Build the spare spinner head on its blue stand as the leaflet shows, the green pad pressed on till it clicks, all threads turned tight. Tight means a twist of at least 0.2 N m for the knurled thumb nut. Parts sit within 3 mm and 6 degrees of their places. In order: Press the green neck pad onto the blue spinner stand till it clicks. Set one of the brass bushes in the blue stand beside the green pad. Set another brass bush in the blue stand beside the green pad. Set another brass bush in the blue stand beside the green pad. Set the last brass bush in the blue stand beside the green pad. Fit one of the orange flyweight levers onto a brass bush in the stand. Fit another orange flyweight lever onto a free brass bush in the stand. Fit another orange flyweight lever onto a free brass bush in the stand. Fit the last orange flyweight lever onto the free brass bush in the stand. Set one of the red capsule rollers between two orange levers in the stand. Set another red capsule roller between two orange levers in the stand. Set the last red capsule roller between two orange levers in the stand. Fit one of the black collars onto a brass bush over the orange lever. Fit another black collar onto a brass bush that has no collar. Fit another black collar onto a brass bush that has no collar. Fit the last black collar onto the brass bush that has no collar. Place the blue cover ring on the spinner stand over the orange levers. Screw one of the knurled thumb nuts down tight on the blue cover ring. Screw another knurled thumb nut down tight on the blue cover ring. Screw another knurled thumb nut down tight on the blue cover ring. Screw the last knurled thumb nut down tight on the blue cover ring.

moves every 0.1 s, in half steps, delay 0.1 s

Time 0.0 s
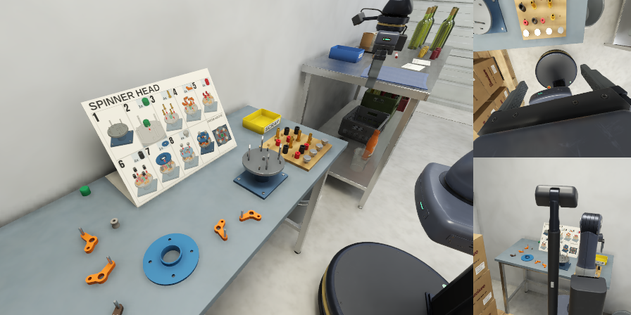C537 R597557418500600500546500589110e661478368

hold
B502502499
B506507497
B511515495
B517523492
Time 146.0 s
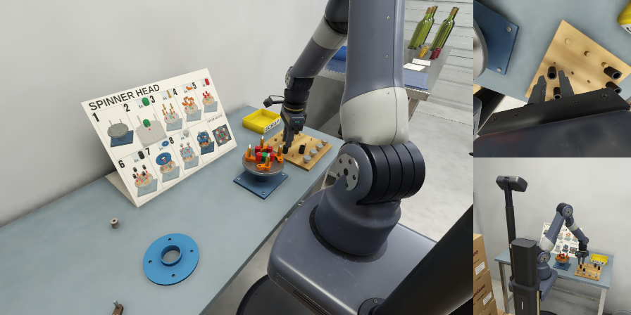C537 R548618426499600500491500600027e556491378

R502514499
R502528499
R502528499
R500520500499500498500
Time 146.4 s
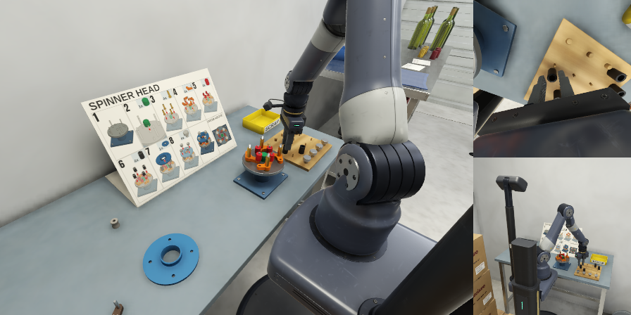C537 R548623426499600500491500600027e555493381

R500510500
hold
hold
R502498499500500500473
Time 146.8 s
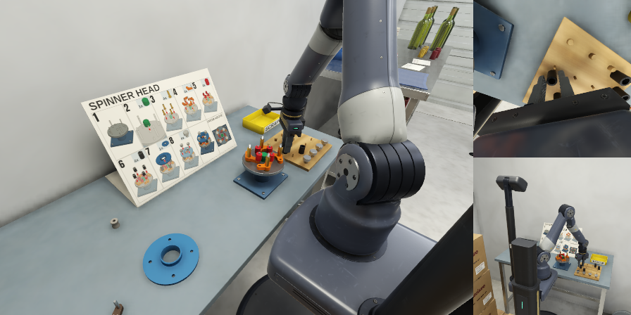C537 R548624426500600499490501600027e555494382

R502500499
hold
hold
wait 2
R500476497
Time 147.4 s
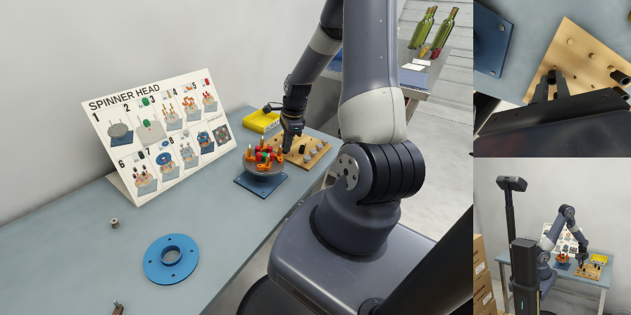C537 R548624426500600499490501600018e555494382

R499448496
R493426482
R488414463
R480416441
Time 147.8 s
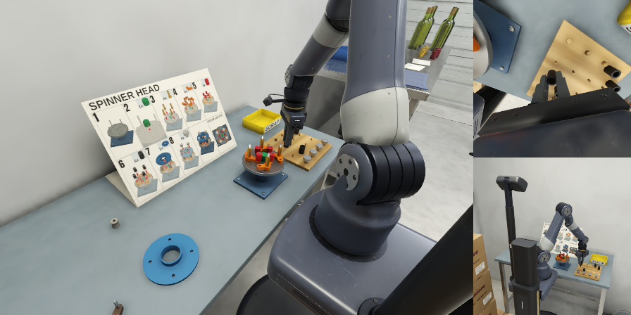C537 R547612423500600500490501600018e556486369

R472424427
R469434419
R468442415
R471454419
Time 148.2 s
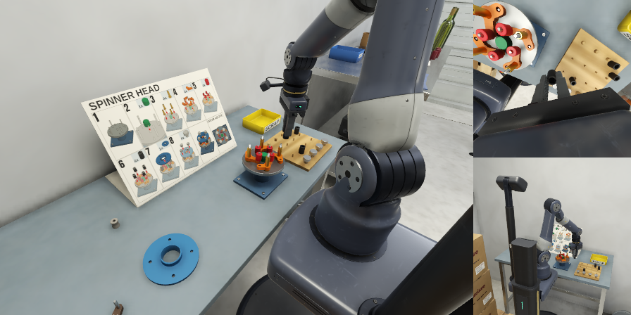C537 R540596408501600500490500600018e559479346

R474464428
R481484446
R486504465
R491508484
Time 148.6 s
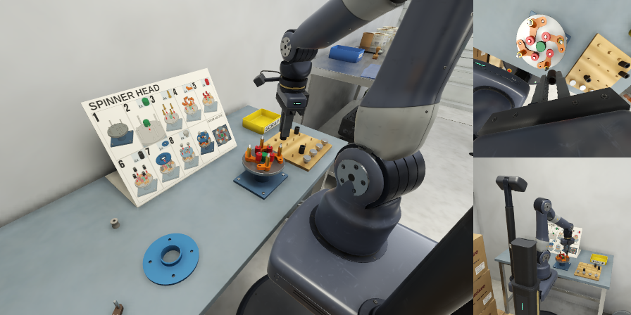C537 R535590394501600500490500600018e562478335

hold
R500500500
hold
R501502502501500502500
R500510500506500500500
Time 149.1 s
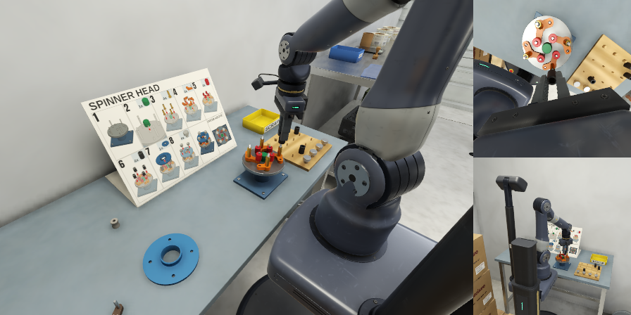C537 R535591393500600499491501600018e562478335

R500516500508500501500
R500518500508500501500
R500516500
R502512499
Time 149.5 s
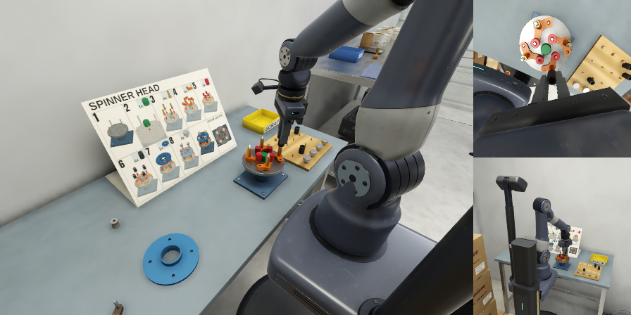C537 R535595393500600505491495599018e562478335

R503508497
R500504500
R497504503
R498504504
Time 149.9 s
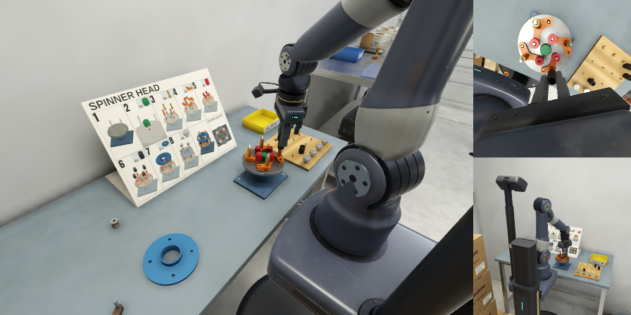C537 R534596392500600505491495599018e561478336

R503504503497500500500
hold
hold
hold
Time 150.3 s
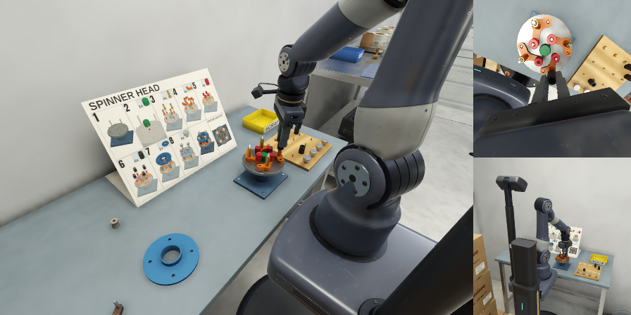C537 R535597393500600503491496599018e561478337

R500516500497500500500
R500532500494500500500
R500534500
R500526500497500500500
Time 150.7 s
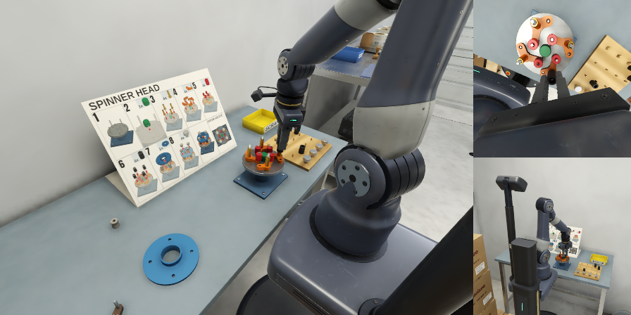C537 R535601393500600501491499600018e558478343

R500512500
hold
R500502500
hold
R500500500
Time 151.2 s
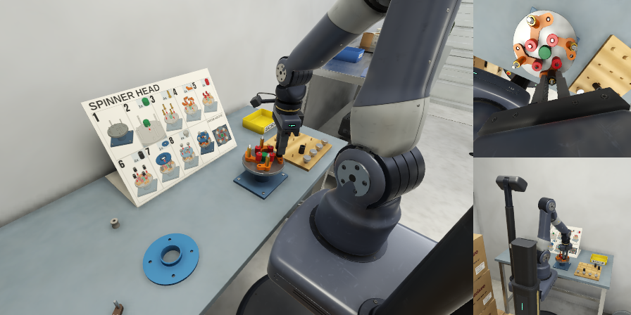C537 R534603393500600500491500600018e557479345

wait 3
R500500500500500500510
R500500500500500500508
hold
hold
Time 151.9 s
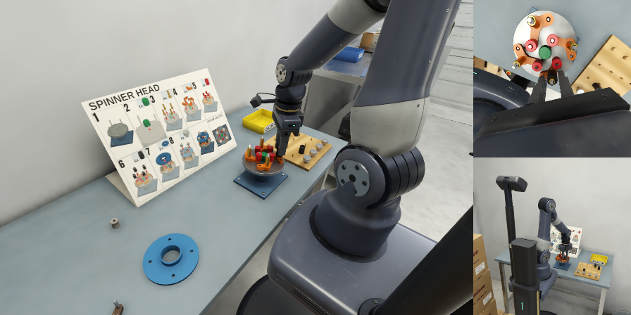C537 R534603393500600500491500600026e557479345

R501498502
R501480502
R503460500500502500500
R528456508500518500500
R558468519500540500500
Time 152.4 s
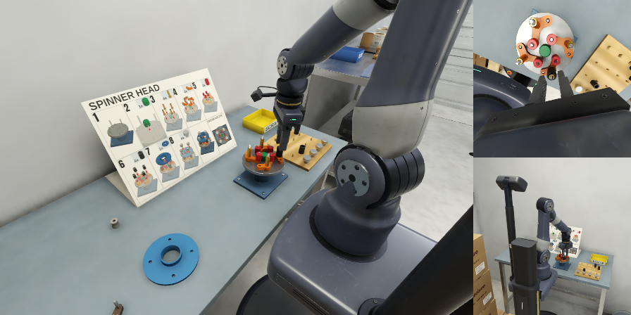C537 R537597393500600500496500600026e561478339

R577496532498554501500
R582526538500560500500
R578544552500562500500
R566550562500560500500
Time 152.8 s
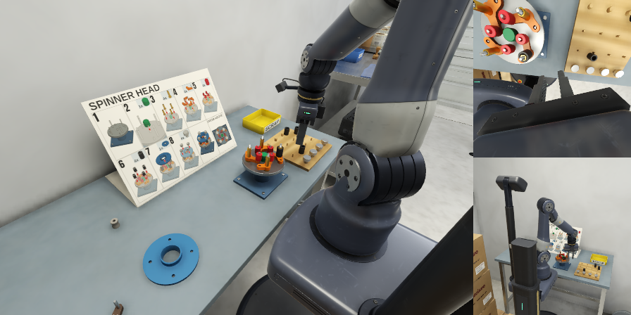C537 R553600401499600500538500593026e562479346

R550550578499560498500
R534550587499560498500
R520548580502556499500
R514546572502550499500
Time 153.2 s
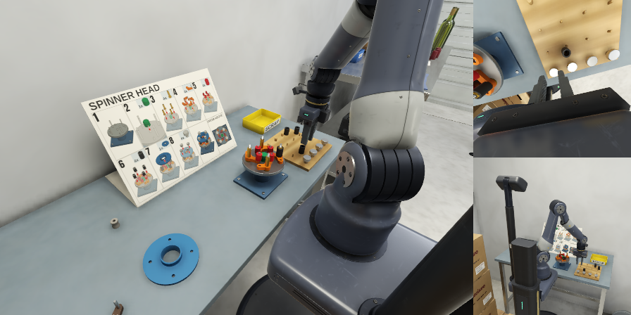C537 R561611418499600500574501568026e563485367

R508542550502536499500
R506536529500522500500
R502522512500512500500
hold
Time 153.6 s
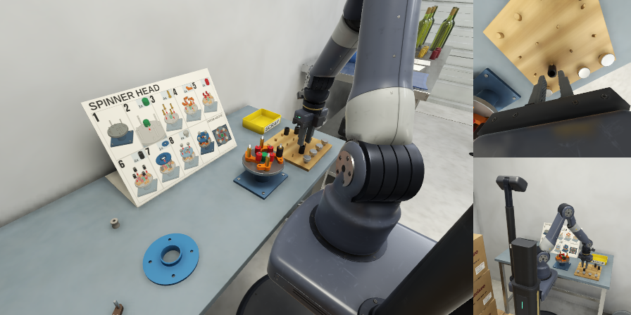C537 R563618426499600499586501552026e563490378

hold
hold
hold
R500514500
R500528500
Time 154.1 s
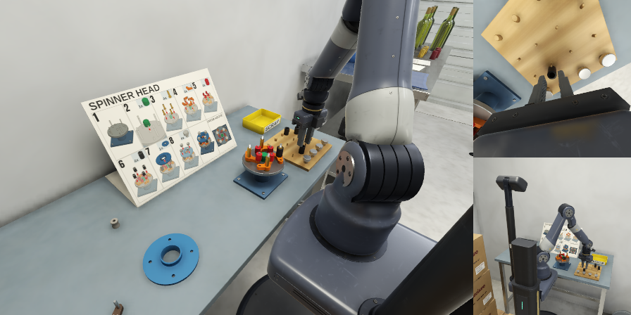C537 R563619426500600500586501551026e563491379

R500528500
R500518497
R500508497503500500500
hold
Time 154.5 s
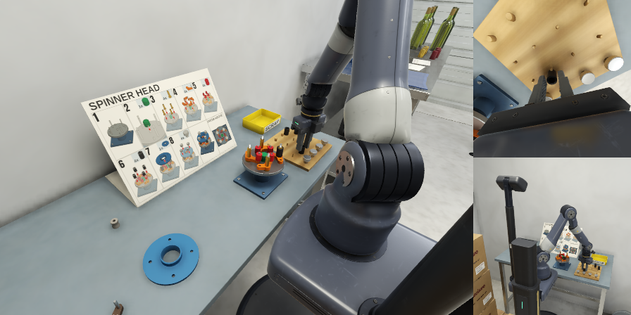C537 R563624426500600500586501552026e563493382

R500500500
R500500500500500500474
hold
R500500500
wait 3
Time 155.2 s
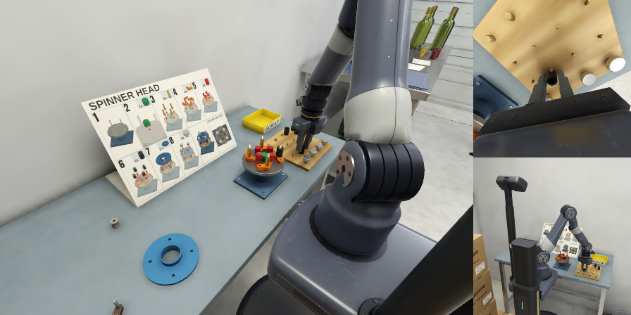C537 R563624426500600501586500552026e563493382

hold
hold
hold
hold
R499476498
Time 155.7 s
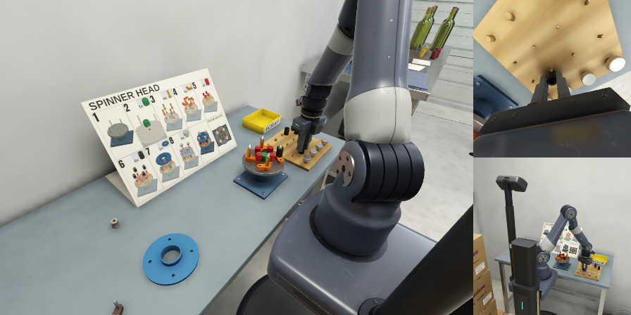C537 R563624426500600501586500552019e563493382

R495452497
R478434487500506500500
R459426477500514500500
R442428465500518500500
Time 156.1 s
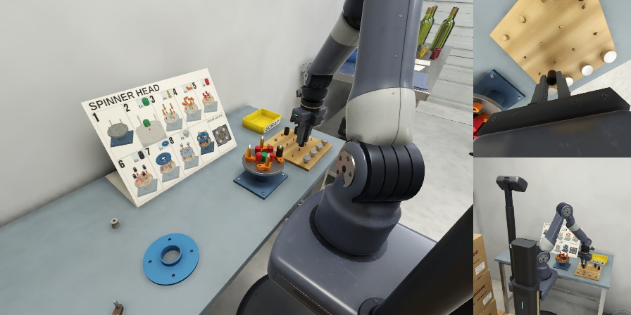C537 R558611424500600501588500547019e561486371

R430436457498518501500
R423446455498518501500
R420450455498520501500
R420452452498520501500
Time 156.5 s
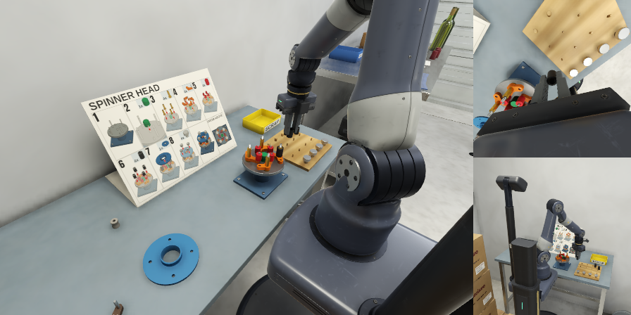C537 R542599415500600501594500534019e557481356

R420452452498518501500
R427458457498516501500
R435470463498514501500
R453490475498510501500
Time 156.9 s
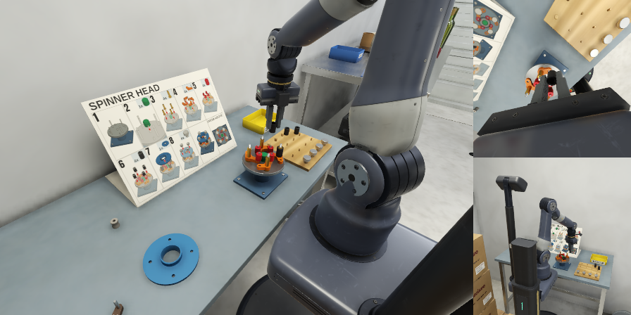C537 R526590406500600501597500523019e556479346

R467506483498506501500
R485510492
hold
hold
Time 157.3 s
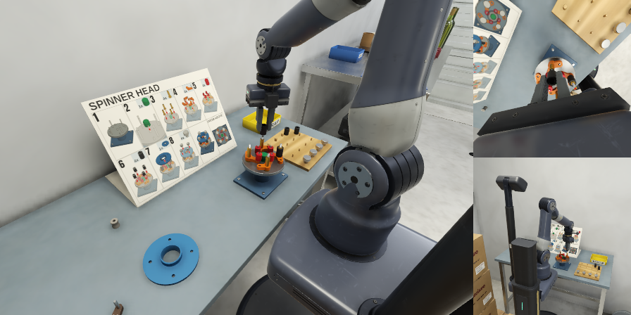C537 R522591403500600500598500520019e555479346

hold
R500510500503500495500
R498520501504500492500
R498522501502500493500
R500518500500500494500
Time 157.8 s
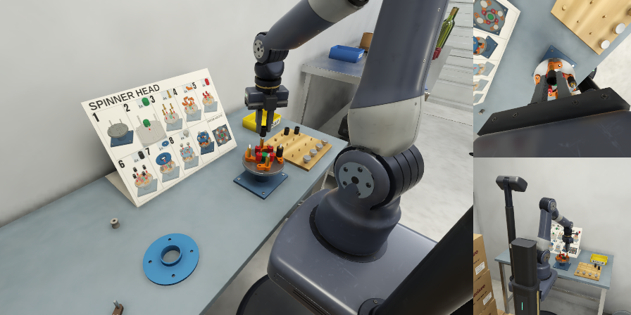C537 R522594403504600501598496520019e553480349

R500512497
R499508496
R501504502
R504502505
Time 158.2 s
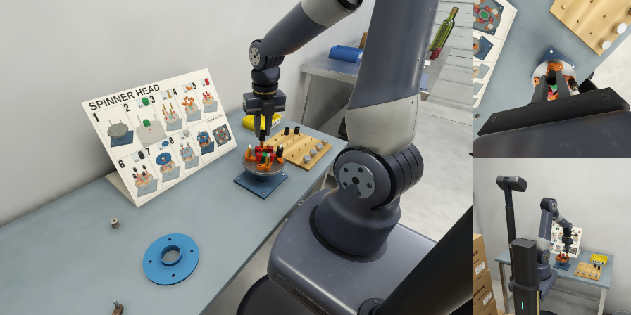C537 R522596403506600502598494520019e552480350

R504504502500500503500
R503502497
R502500499500500503500
hold
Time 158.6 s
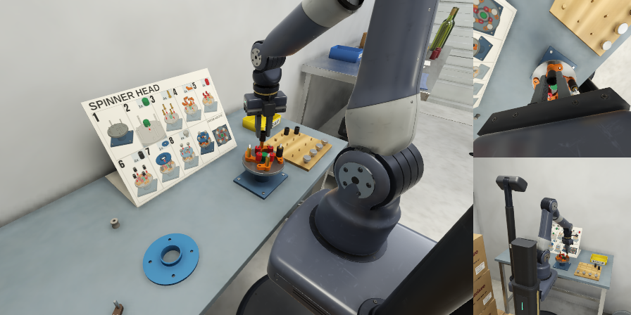C537 R522597403504600502598496520019e552480350

hold
hold
R502516499500500503500
R500532500
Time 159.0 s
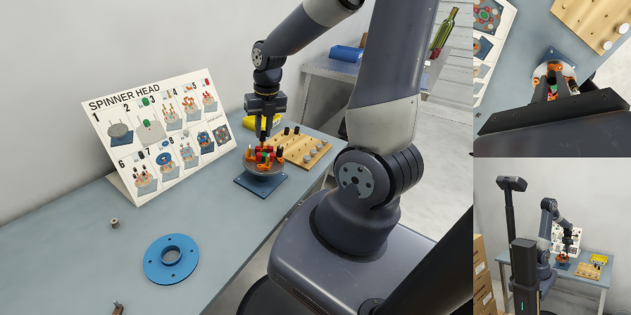C537 R522597403503600501598497520019e552480351

R500534500498500504500
R500526500
R502514499500500503500
hold
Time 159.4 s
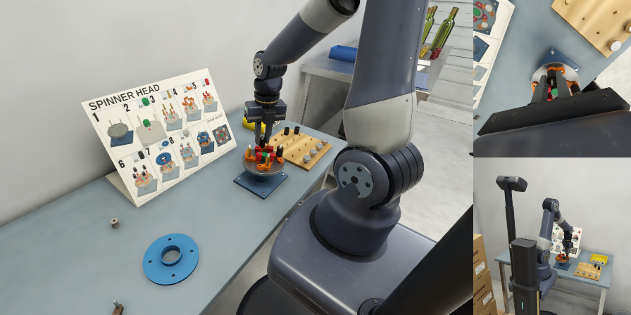C537 R522604403501600500598499520019e550482355

hold
R500500500500500500510
R500500500500500500507
hold
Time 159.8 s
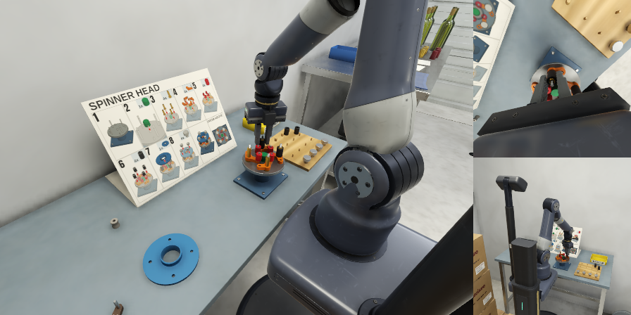C537 R522604403500600501598500520028e550482355

hold
R503496500
R503474500
R503450503
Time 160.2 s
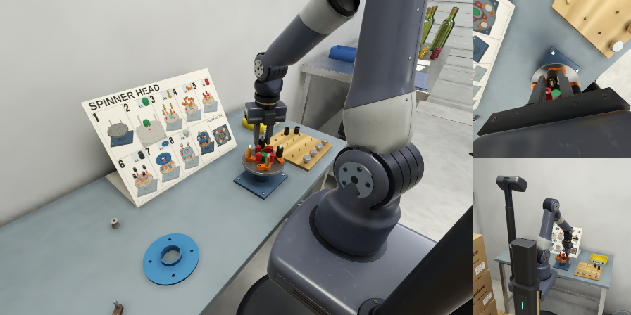C537 R522603403500600501598500520026e551481353

R513430518
R527428535
R545460556500502500500
R557500575
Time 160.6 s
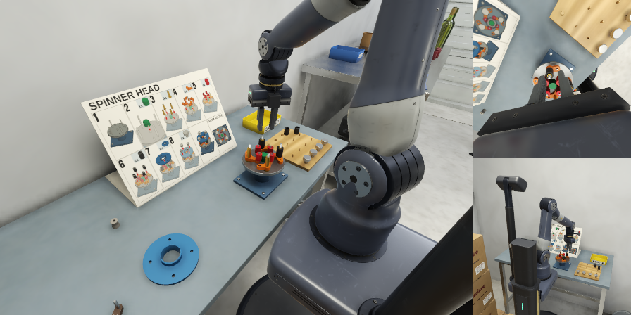C537 R526589409500600501598500520026e556480349

R561530582
R560544583
R561550582500502500500
R558550579
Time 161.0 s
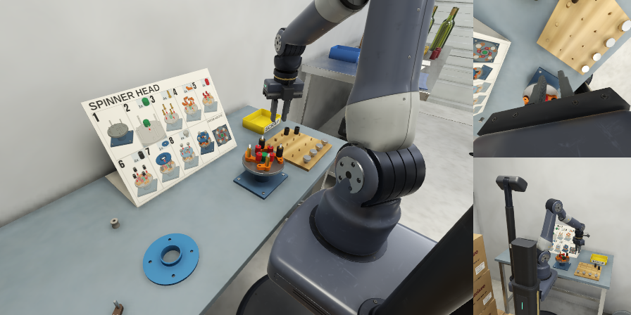C537 R539596426500600500598500519026e556484365

R560552580
R558550579502502499500
R557548577
R556548576
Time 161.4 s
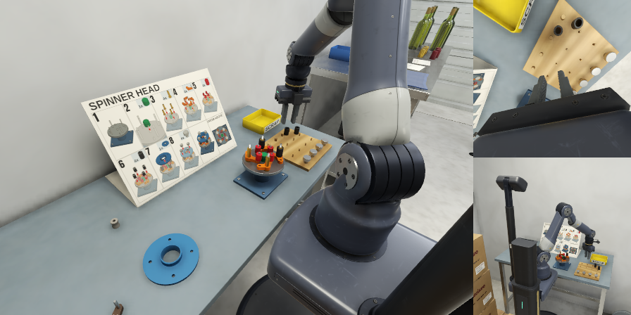C537 R552607443500600500598500518026e559493382

R552544568
R547540562
R536530549502502499500
R524520532
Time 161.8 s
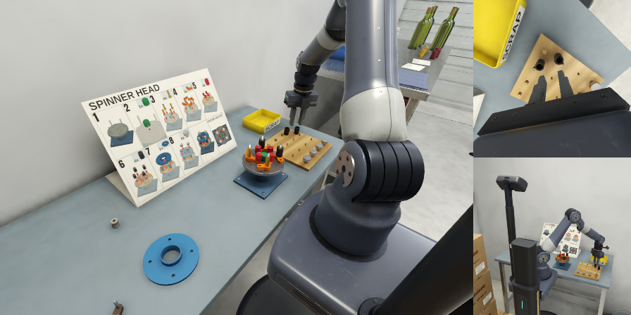C537 R563616458500600500598500517026e564503394

R514510517
hold
hold
hold
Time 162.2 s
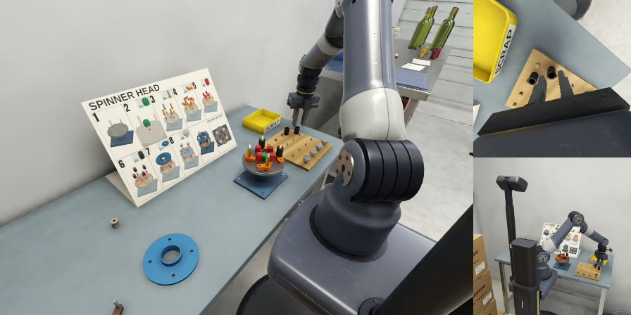C537 R566618461500600500599500517026e565505396

hold
hold
R499498498
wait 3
R500512497
R500528497
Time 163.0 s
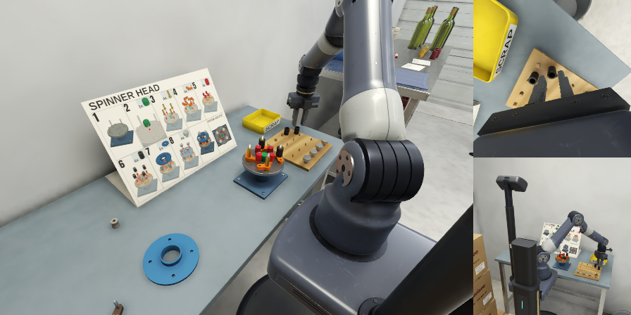C537 R565618461500600500599500517026e564505396

R500530500
R500520500
R499510498
R500502497
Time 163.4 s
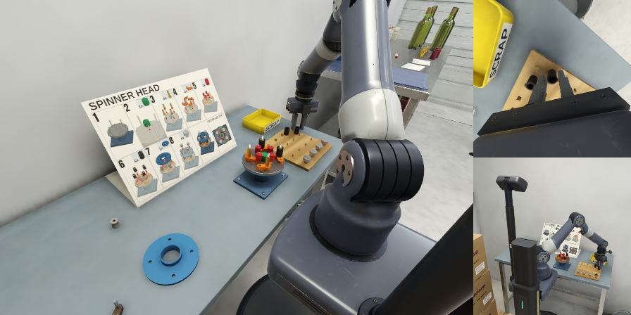C537 R565624461500600500599500517026e564507399

hold
R502498499498500501474
hold
hold
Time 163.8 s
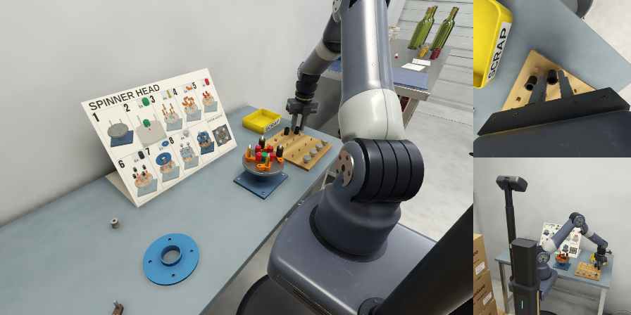C537 R565624461500600500599500517020e565508399

R499500498
hold
hold
hold
R500478497
